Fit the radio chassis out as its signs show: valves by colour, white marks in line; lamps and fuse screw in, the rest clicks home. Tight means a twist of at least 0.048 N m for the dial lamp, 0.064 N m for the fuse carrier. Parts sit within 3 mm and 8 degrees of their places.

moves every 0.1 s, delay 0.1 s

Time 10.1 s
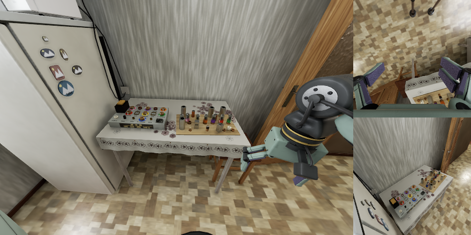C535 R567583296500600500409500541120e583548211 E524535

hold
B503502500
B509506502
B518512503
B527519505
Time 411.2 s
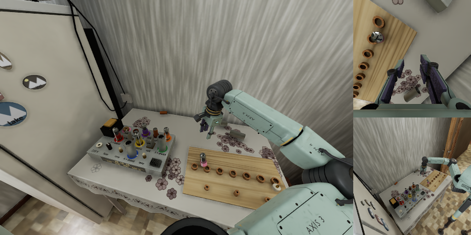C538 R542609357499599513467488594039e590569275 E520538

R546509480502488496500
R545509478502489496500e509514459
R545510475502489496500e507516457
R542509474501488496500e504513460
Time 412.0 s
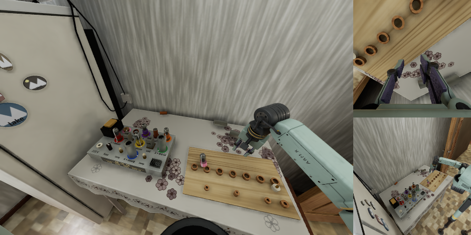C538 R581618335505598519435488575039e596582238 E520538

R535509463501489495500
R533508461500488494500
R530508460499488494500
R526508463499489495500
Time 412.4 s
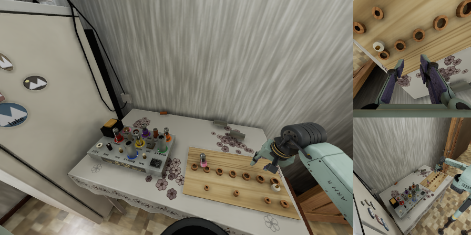C538 R595622319508597522422493562039e592586218 E520538

R521507468500491496500
R514505475500493496500e489509478
R510504481499495497500
R506502488499497498500
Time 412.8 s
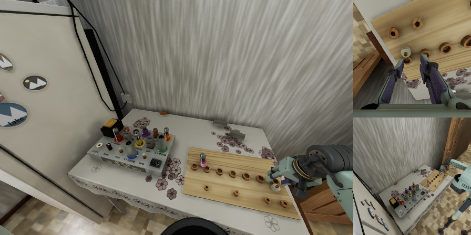C538 R605625305512597523414498551039e586590204 E520538

R503500494
R501501498
R501501500500500500500
hold
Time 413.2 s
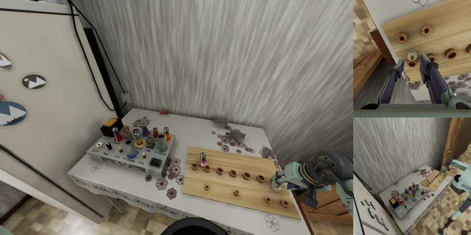C538 R606625301513596523412500548039e584590201 E520538

hold
hold
R499506499
R499511499
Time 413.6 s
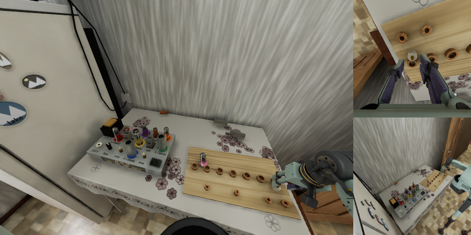C538 R607625301513596523412500548039e584590201 E520538

R499514499
R500514500
R500513500
R500510500
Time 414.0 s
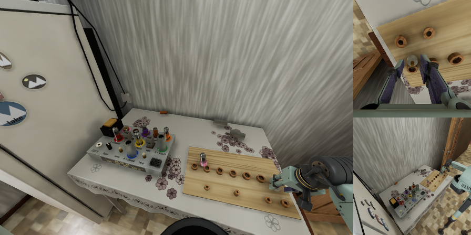C538 R606631301513596523412500548039e583593200 E520538

R500506500
R500504500
hold
hold
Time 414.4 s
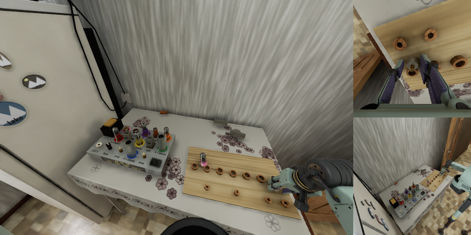C538 R606634301513596523412500548039e583594200 E520538

R500500500500500500481
hold
hold
hold
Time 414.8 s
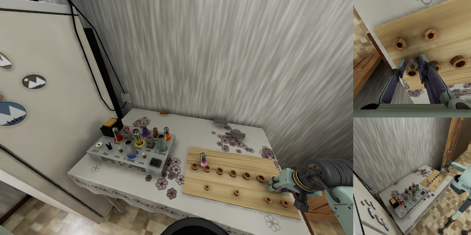C538 R606634301513596523412500548028e583594200 E520538

hold
hold
R500500500500500500492
hold
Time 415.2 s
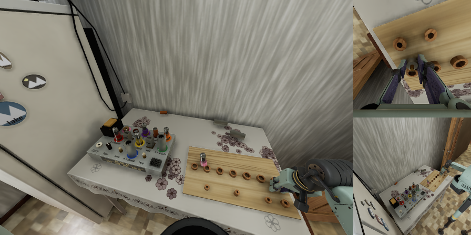C538 R606634301513596523412500548026e583594200 E520538

hold
R500500500500500500504
hold
hold
hold
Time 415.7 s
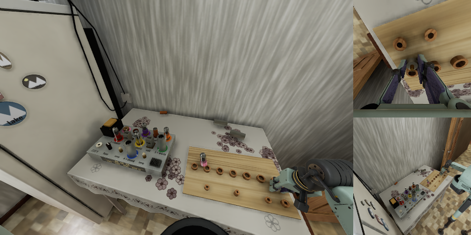C538 R606634301513596523412500548026e583594200 E520538

hold
R500495500
R500489500
R500483500
R500481500
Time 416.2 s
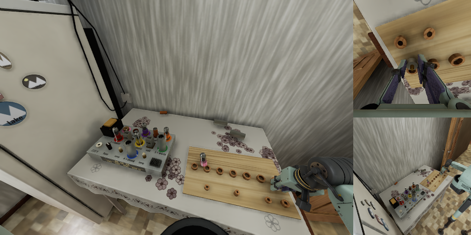C538 R606630301513596523412500548026e583593200 E520538

R499485500497503502500
R499492500494507504500
R500494501492511505500
R499494502491513506500
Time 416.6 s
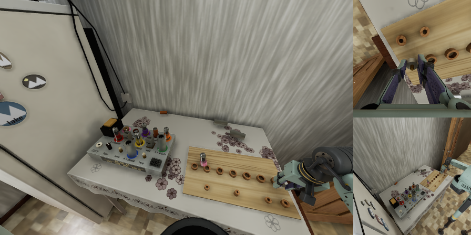C538 R606625301510598517416500554026e586588203 E520538

R498493503491514507500
R498493504491514507500e508472520
R498494506491513508500e507468522
R497495506492514509500e505469522
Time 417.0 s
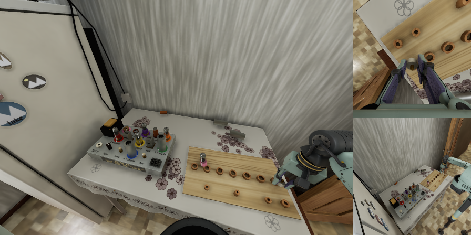C538 R605622302502600502429500570026e590579212 E520538

R496496508492514509500e504476521
R496496508493514509500e503479522
R496496509493514510500e502480521
R496496510494514510500e503490521
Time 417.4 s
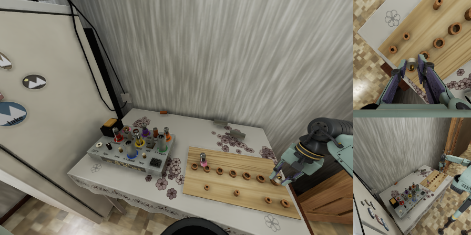C538 R604620306487599491446500584026e592567222 E520538

R496497511495514511500e504500520
R496499511495514511500e503497519
R495500511495514511500e501492517
R495499512496514511500e502497517
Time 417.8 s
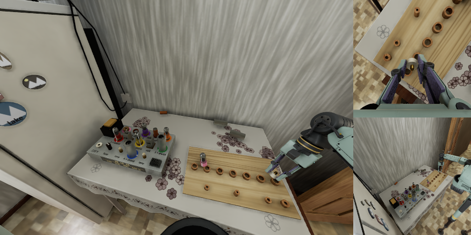C538 R602619311468594488465500594026e593565231 E520538

R496500512497514511500e503507513
R496501512498514512500e503511510
R495502513499514512500
R495502513499514512500
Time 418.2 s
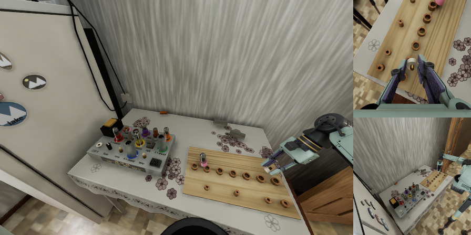C538 R600619315452588492483500598026e594566237 E520538

R495503512499514512500
R496504511500514512500
R496504511501514512500
R496505511502514513500
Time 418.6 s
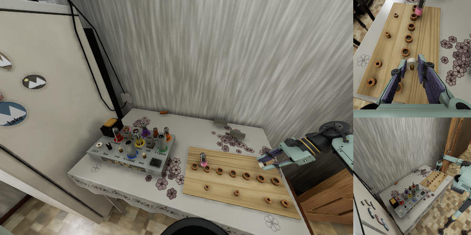C538 R598621321435576505507500600026e595572239 E520538

R496506510502514512500
R498506510503514512500
R498507509503514512500
R498508508504514512500
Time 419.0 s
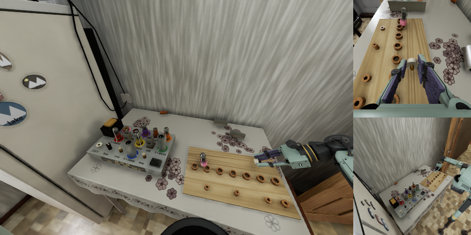C538 R597623326425562522527499596026e596581236 E520538

R497509506505514511500
R499508505505514510500
R499508504504512509500
R499508503504510508500
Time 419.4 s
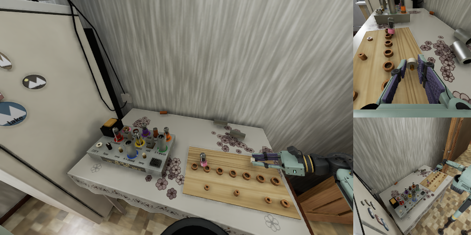C538 R596627329422547542547499588026e594591229 E520538

R500506501504508506500
R501505500503506504500
R500503500502503503500
hold
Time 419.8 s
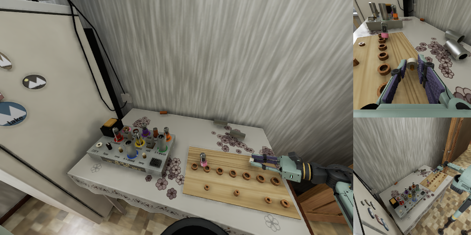C538 R596629329424538552556499583026e592598223 E520538

R500501501500501500500
hold
R500500500
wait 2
R500501500
